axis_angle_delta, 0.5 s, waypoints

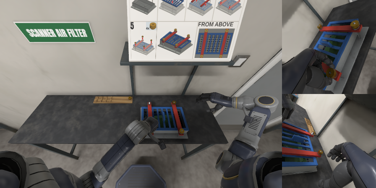R 453 -378 181, 21 31 -93, 53 76 38, 65, tips 15 7 124, 21 86 126, 4 87 125, -12 87 122, -28 89 109. L 335 -62 101, 0 0 -100, -82 58 0, 6, tips 4 -32 125, 26 -62 126, 7 -45 70, -10 -41 62, -21 -41 56. Base. Head 0 49. Camera 111 -2 685, 66 0 -75, 0 -100 0

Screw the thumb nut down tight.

right position: 0.0 0.0 0.0; gripper: 6.4; thumb: 0.0 0.0 0.0; index: 0.0 0.0 0.0; middle: 0.0 0.0 0.0; ring: 0.0 0.0 0.0; little: 0.0 0.0 0.0
left position: 0.0 0.0 0.0; gripper: 0.7; thumb: -0.4 0.2 0.0; index: 0.3 -0.3 0.0; middle: 0.0 0.0 0.0; ring: 0.0 0.0 0.0; little: 0.0 0.0 0.0
base: 0.0 0.0 0.0
